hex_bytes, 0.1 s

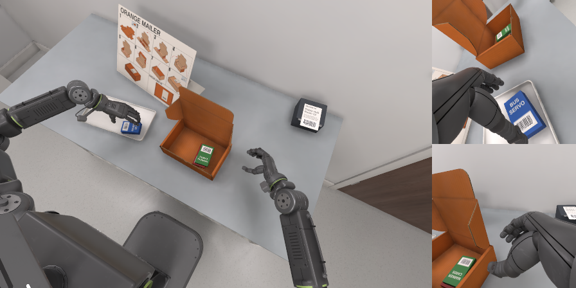R 125 679 228, -70 64 33, 36 -9 93, 44, tips 13 11 104, 18 67 106, 3 68 105, -10 68 102, -24 70 92. L -355 774 421, 0 100 0, -100 0 7, 81, tips 13 11 103, 18 -89 104, 3 -89 105, -10 -90 102, -24 -88 86. Base. Camera 851, 2 92 39, 100 -2 0

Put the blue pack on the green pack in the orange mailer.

8008008008008008007298008008008008008008008008008008008008008008008017FB8CB800800800000800800800800800800800800800800800800800800800800800800
